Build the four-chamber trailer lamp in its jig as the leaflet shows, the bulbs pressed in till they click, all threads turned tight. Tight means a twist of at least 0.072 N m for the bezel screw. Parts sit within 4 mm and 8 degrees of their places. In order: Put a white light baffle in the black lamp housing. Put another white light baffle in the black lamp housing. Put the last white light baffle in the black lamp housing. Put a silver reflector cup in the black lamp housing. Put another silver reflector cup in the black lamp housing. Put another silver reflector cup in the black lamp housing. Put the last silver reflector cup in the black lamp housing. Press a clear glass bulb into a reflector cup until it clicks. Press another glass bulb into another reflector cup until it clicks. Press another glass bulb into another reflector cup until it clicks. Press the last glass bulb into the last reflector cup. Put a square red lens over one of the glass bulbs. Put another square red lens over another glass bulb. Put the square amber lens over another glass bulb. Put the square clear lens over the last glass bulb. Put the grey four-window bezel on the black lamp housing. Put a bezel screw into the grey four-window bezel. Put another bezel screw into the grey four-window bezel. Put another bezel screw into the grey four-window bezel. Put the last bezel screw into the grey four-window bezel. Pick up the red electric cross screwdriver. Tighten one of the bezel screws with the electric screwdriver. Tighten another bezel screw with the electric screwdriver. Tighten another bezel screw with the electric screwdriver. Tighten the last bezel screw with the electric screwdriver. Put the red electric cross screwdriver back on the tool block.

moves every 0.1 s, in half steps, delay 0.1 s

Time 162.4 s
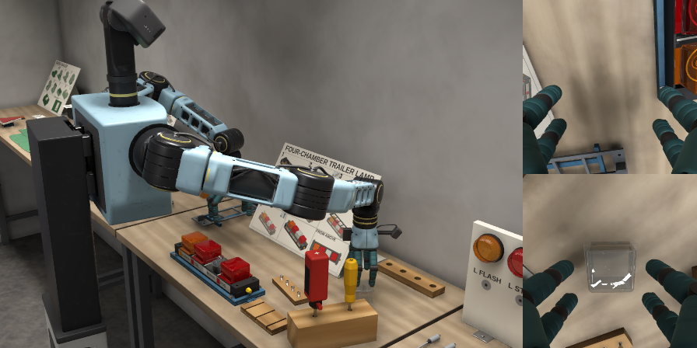C519 R563689591500600500499500400066t519459631i519541631m481541631r481459631e521611530 L476677664500600500410500457089t518552631i519447631m481447631r481553631e415592700

R496556498t500505500i500494500m500494500r500506500
R498540498i500489500m500490500r500511500
Rt500505500i500494500m500495500r500505500
R498508498t500505500i500495500m500495500r500505500
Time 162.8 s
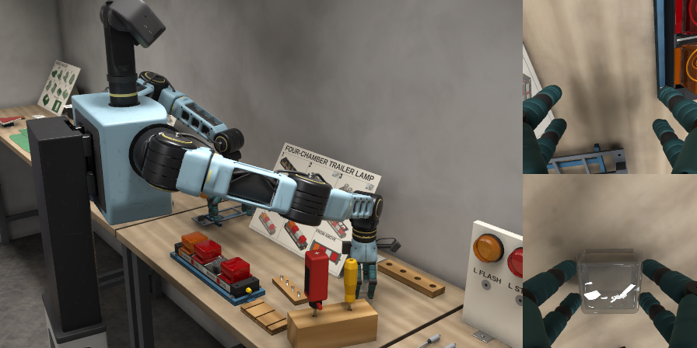C519 R562698591500600500499500400056t519463631i519535631m481536631r481464631e520615533 L476677664500600500410500457089t518552631i519447631m481447631r481553631e415592700

Rt500502500
Rt500507499i500488498m500488498r500512498
Rt500512498i500480496m500480496r500520496
Rt500513498i500478495m500478495r500522495
Rt500513498
R496498498r500521496
R494478500500502500500
R484454501500504500500
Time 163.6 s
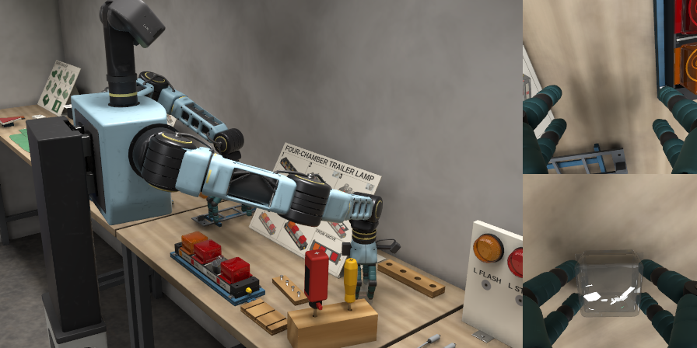C519 R562698591500600500499500400053t519465631i519534631m481534631r481466631e520615533 L475677664500600500410500457089t518552631i519447631m481447631r481553631e415592700

R457430510500512500500
R427420518500520500500
R396426526500530500500
R376438531500536500500
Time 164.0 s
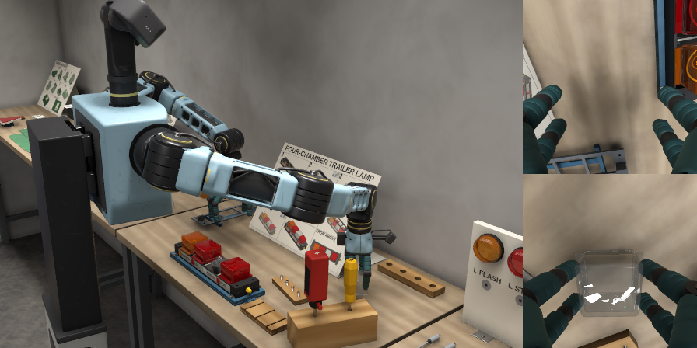C519 R558690592500600500495500400053t519465631i519534631m481534631r481466631e521611528 L476677664500600500410500457089t518552631i519447631m481447631r481553631e415592700

R364452535500540502500
R360464536500542502500
R358470538500542502500
R356472538500542502500
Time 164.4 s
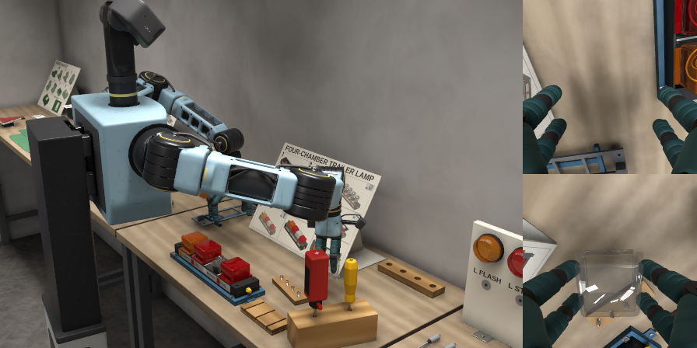C519 R539682597501600500475500403053t519465631i519534631m481534631r481466631e522609524 L476677664500600500410500457089t518552631i519447631m481447631r481553631e415592700

R354472538500542502500e500502530
R354472538500542502500e500504540
R356474538502542502500e499502550
R356476538502542502500e497508556
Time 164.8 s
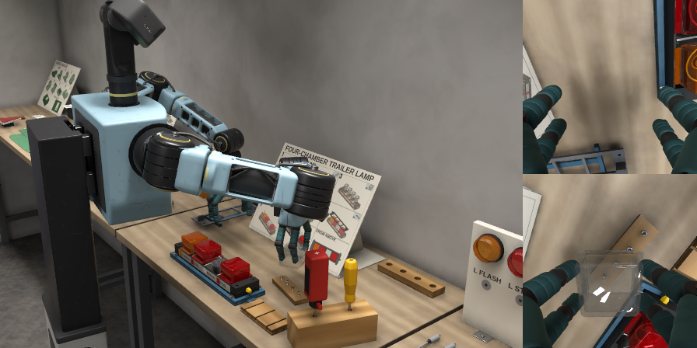C519 R517678603501600500454501411053t519465631i519534631m481534631r481466631e522609528 L476677664500600500410500457089t518552631i519447631m481447631r481553631e415592700

R356482538502542502500
R354490538500542502500
R356500538500542502500
R362508534500542502500
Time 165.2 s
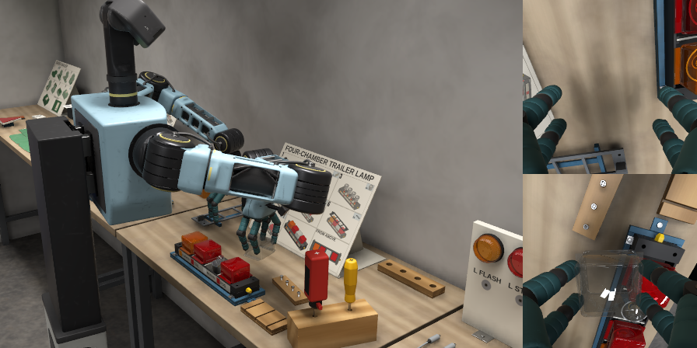C519 R498675608501600501438501422053t519465631i519534631m481534631r481466631e521611537 L476677664500600500410500457089t518552631i519447631m481447631r481553631e415592700

R380512529500536502500
R405516523502528502500
R437512515502518502500
hold
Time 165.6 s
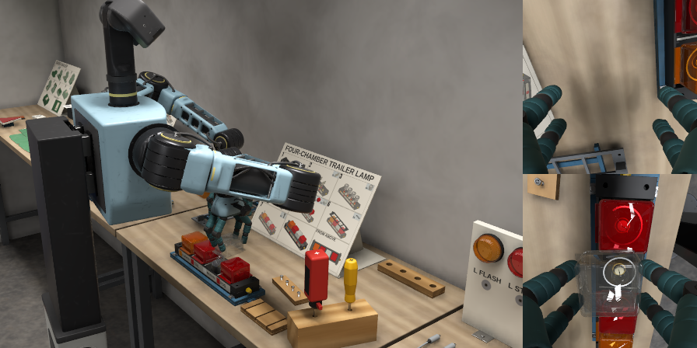C519 R476676614500600500422501438053t519465631i519534631m481534631r481466631e516616549 L475677665500600500410500457089t518552631i519447631m481447631r481553631e415592700

hold
hold
hold
hold
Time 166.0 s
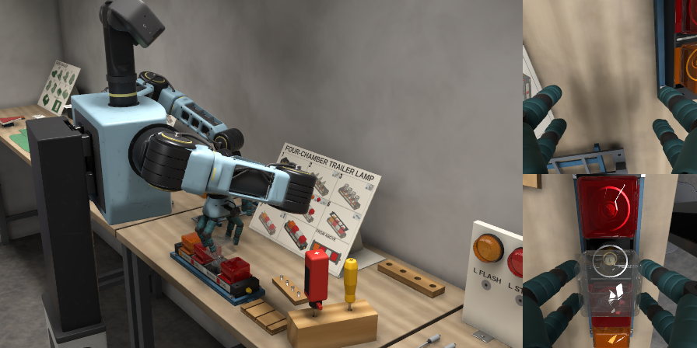C519 R471677615500600501419500441053t519465631i519534631m481534631r481466631e515617552 L476677664500600500410500457089t518552631i519447631m481447631r481553631e415592700

hold
hold
R500500496
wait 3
R498510496
R500520496
R500534496
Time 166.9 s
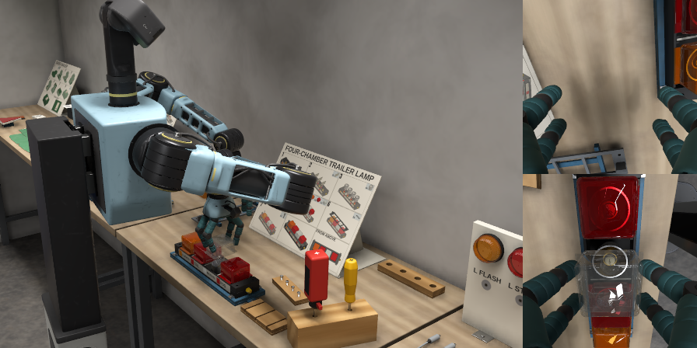C519 R472678615500600501419500441053t519465631i519534631m481534631r481466631e515617552 L475677665500600500410500457089t518552631i519447631m481447631r481553631e415592700

R500542496
R498548496
R498546496t500510499i500484497m500484497r500516497
R498536498t500503500i500495500m500495500r500505500
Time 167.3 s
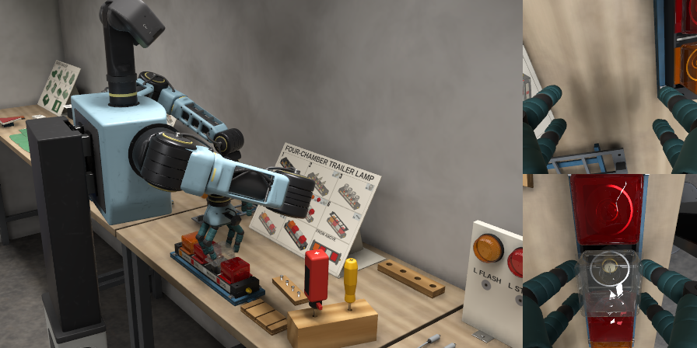C519 R472684615500600501419500441053t519465631i519534631m481534631r481466631e514620551 L475677665500600500410500457089t518552631i519447631m481447631r481553631e415592700

Rt500499500i500501500m500501500r500499500
Rt500497500i500503500m500503500r500497500
Rt500495500i500505500m500505500r500495500
Rt500494500i500506500m500506500r500494500
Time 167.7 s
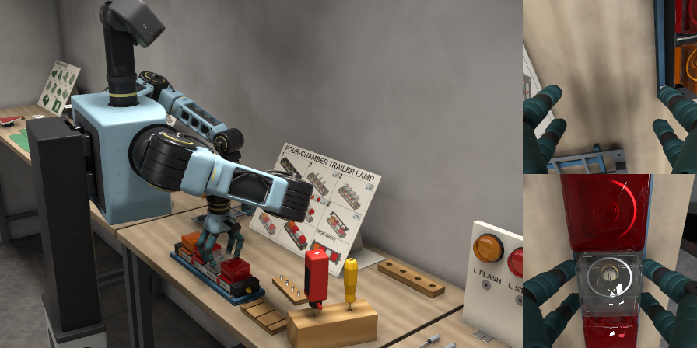C519 R472688615500600501419500441056t519464631i519536631m481536631r481464631e513622551 L475677665500600500410500457089t518552631i519447631m481447631r481553631e415592700

Rt500497500i500504500m500504500r500496500
hold
hold
R500476496 L499500518500484500500
R500452496t500507500i500494500m500494500r500506500 L502502540500466500500
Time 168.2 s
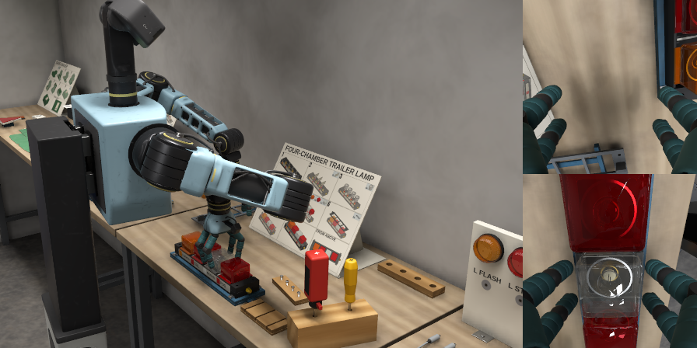C519 R472688615500600501419500441066t519459631i519541631m481541631r481459631e513622551 L475677665500600500410500457089t518552631i519447631m481447631r481553631e415592700

R502428496t500513500i500488500m500488500r500512500 L504506570500442500500
R506422494t500512500i500488500m500488500r500512500 L505508590500426500500
R531450482498492500500t500512500i500488500m500488500r500512500 L504510606502414500500
R560484465498484500500t500512500i500488500m500488500r500512500 L504510610502410500500
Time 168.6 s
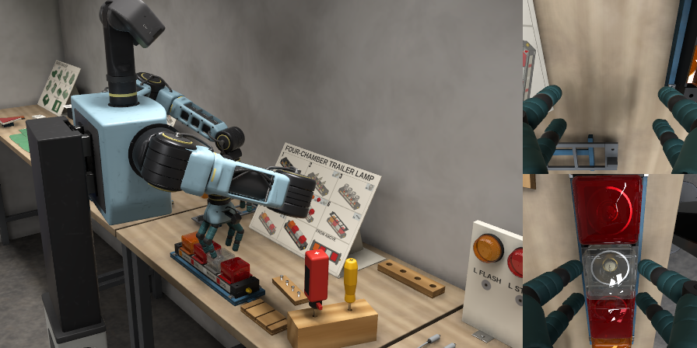C519 R472681615500600501419500441050t519468631i519534631m481534631r481466631e515618551 L476678671500600499419499441089t518552631i519447631m481447631r481553631e411593700

R593508449498474500500t500512500i500488500m500488500r500512500 L506510612502408500500
R614512438500470500500t500501500i500497499m500497499r500503499 L508510613502408500500
R626508431500466498500t500505498i500490497m500490497r500509497 L508508613502408500500e498500502
R630504429500466498500t500501500i500497500m500498500r500502500 L504510614502408500500
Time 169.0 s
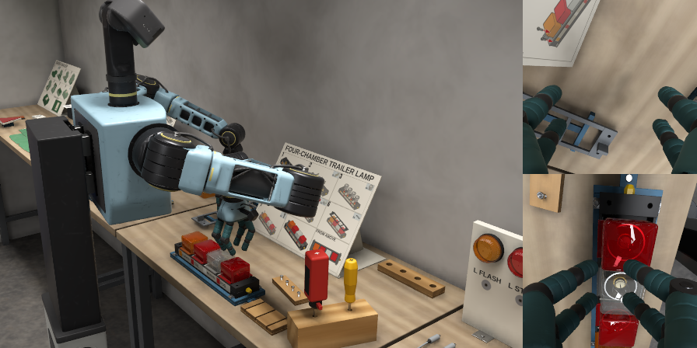C519 R481678610499600501424500435023t519482631i519520631m481521631r481479631e519615541 L477680689500600499456499410089t518552631i519447631m481447631r481553631e407594701

R632502429500464498500t500507499i500491498m500491498r500509498 L504510614502406500500
R632500429500464498500t500509497i500487495m500487495r500513495 L504510614502406498500
R632500429498464498500t500500501i500499500m500499500r500500501 L506510612504408498500
R634500427498464498500t500502499i500495499m500495499r500504499 L506508608504412498500
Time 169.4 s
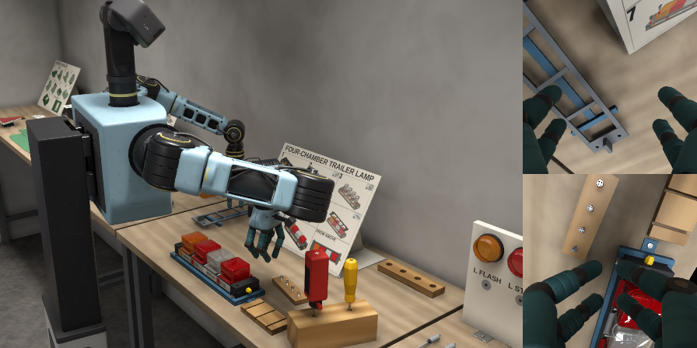C519 R504679599500600501440500420008t519487629i519511629m481512629r481488628e521610525 L477682709499600499510499401089t518552631i519447631m481447631r481553631e408595701

R634500427498464498500t500495502i500507503m500507503r500494503 L505508594502424500500
R634502427500464500500 L504504576502438500500
R632502429500464500500r500495502 L501502548502460500500
R626500431500466498500m500503501 L501500524
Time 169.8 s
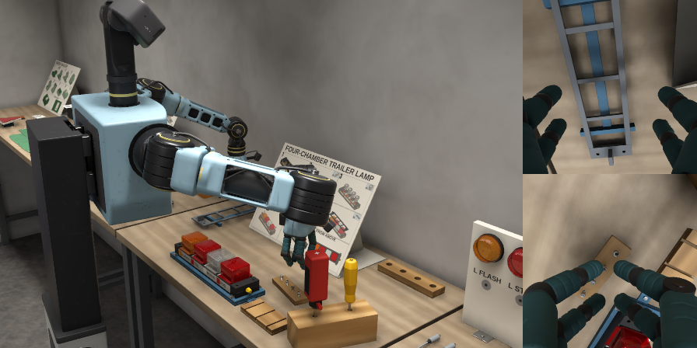C519 R525679588500600500456500410012t519485630i519513630m481513630r481487630e521607514 L478683725500600499551499414089t518552631i519447631m481447631r481553631e412597700

R609500440500470498500i500502501m500501501
R589500449500476498500
R558500467500484498500
Re502494502
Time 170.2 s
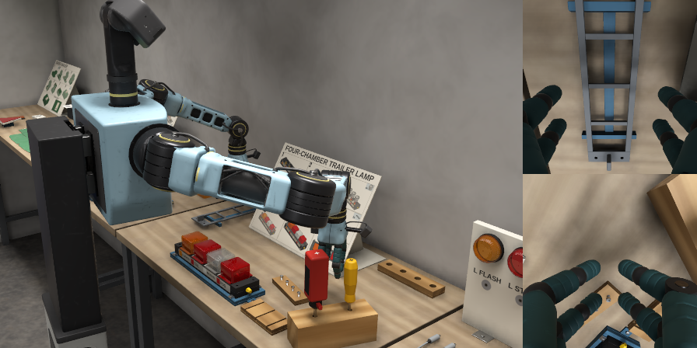C519 R543680579499600500471500404016t519484631i519516631m481516631r481484631e520605508 L478683728500600500559500419089t518552631i519447631m481447631r481553631e414598700

hold
hold
hold
hold
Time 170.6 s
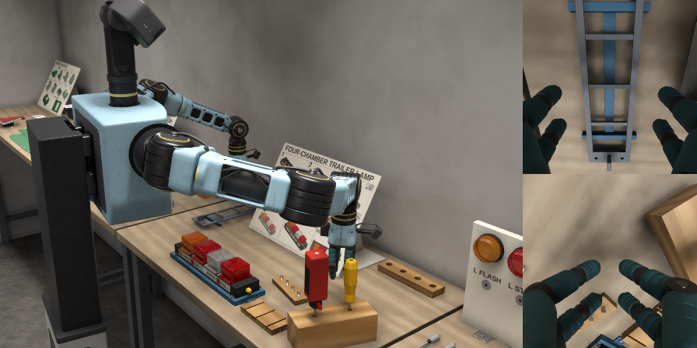C519 R547680577500600500475500403016t519484631i519516631m481516631r481484631e520604508 L478684728500600500559500419089t518552631i519447631m481447631r481553631e414598700

hold
hold
hold
L498498496
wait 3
L498520498500498500500
L498544498
L496568496
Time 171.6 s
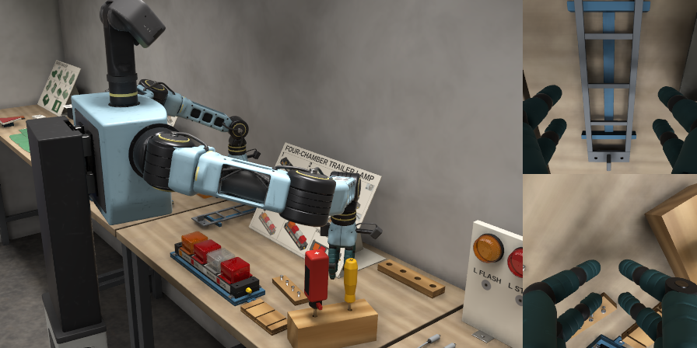C519 R547680577500600500475500403016t519484631i519516631m481516631r481484631e520604508 L478684728500600500559500419089t518552631i519447631m481447631r481553631e414598700

L496578498
L496576498
L498566498t500493500i500506500m500506500r500495500
L498544498t500497500i500503500m500504500r500497500
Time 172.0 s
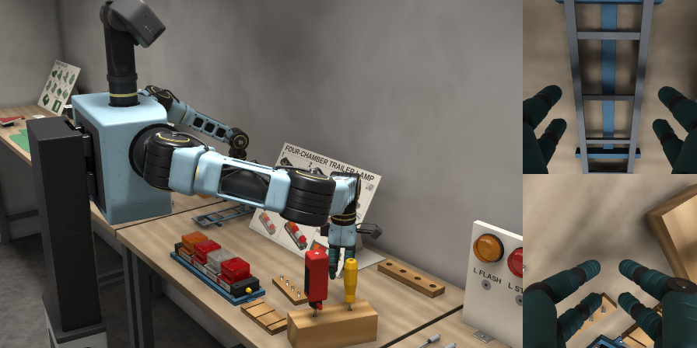C519 R547680577500600500475500403016t519484631i519516631m481516631r481484631e520604508 L478694727500600500559500420089t518552631i519447631m481447631r481553631e417603698

L498524498t500489501i500515501m500516501r500485501
L498510498t500494500i500504500m500505500r500496500
Lt500499500i500499500m500499500r500501500
Lt500491500i500512500m500513500r500488500
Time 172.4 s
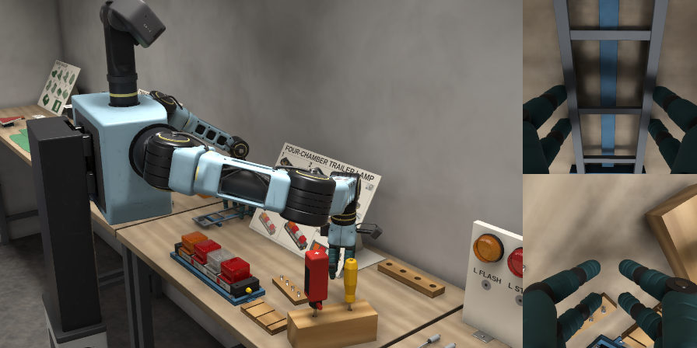C519 R547680577500600500475500403016t519484631i519516631m481516631r481484631e520604508 L478701727500600500559500420076t518546631i519453632m481454631r481546632e419606697

Lt500482500i500528498m500528498r500474498
Lt500476497i500537494m500538493r500464494
hold
L498496496
L496474492500498500500i500536494
L497450480500494500500
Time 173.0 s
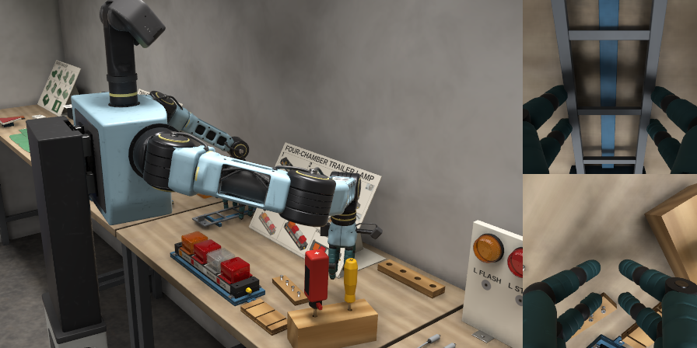C519 R547680577500600500475500403016t519484631i519516631m481516631r481484631e520604508 L478701727500600500559500420073t518544631i519454631m481455631r481545632e419606697

L497428450500482498500e465450518
L497418414500470500500e457440516
L494418384500454500500
L495424370498442500500
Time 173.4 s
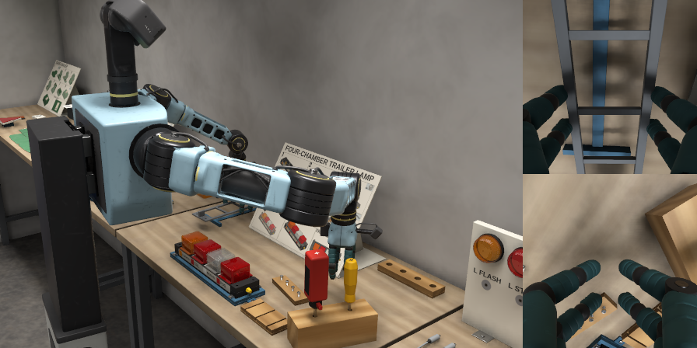C519 R547680577500600500475500403016t519484631i519516631m481516631r481484631e520604508 L478693722500600501565500424073t518544631i519454632m481455631r481545632e414600699

L496436362498434500500
L496450356498430500500
L496464352498430500500
Re502500502 L494476349498430500500e518488497
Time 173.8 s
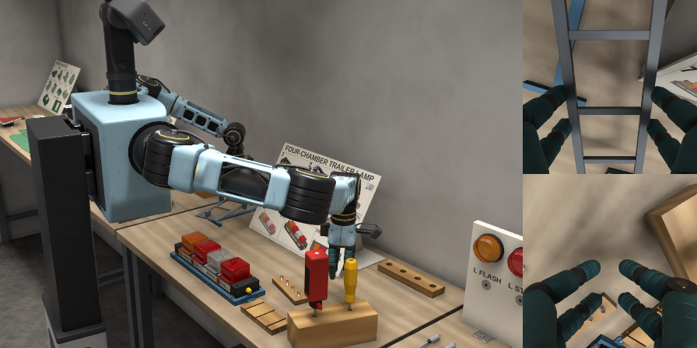C519 R547680577500600500475500403016t519484631i519516631m481516631r481484631e520604508 L478682702501600501586500448073t518544631i519454632m481455631r481545632e408594701

L494486347498428500500e534492494
R498498498 L494492345498428502500e549494491
L495496343498428502500e559500487
L494496345498428500500e569504482
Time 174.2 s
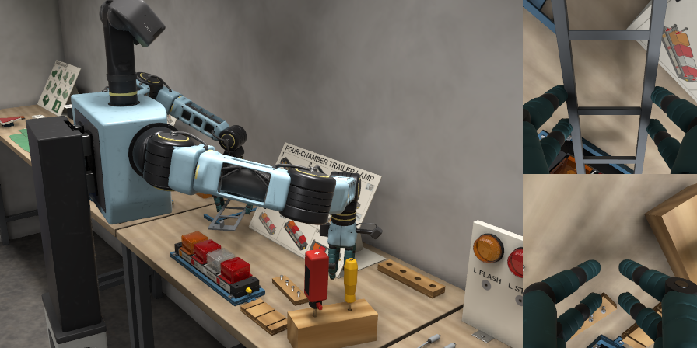C519 R547680577500600500475500403016t519484631i519516631m481516631r481484631e520604508 L478679679501600501599499484073t518544631i519454632m481455631r481545632e411592700

L494496345498430500500e575504478
L494496345498430500500e584508473
L494498345498430500500e594510463
L494500351498430500500
